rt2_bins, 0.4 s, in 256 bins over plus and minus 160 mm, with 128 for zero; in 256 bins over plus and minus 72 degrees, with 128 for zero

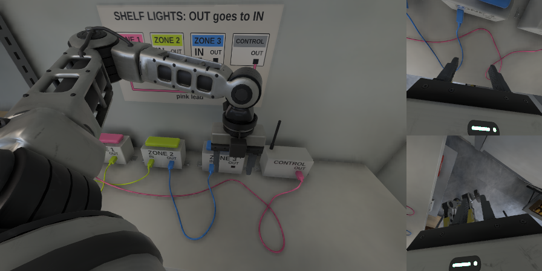R 340 -291 144, 0 1 -100, -19 -98 0, 28. L 366 210 136, 1 0 -100, 61 -79 1, 70. Base. Head 44 36. Camera 103 61 450, 58 56 -59, 69 -72 0

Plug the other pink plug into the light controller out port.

0 128 128 128 128 128 128 190 111 140 134 128 128 128 94 128 128 128 128 128
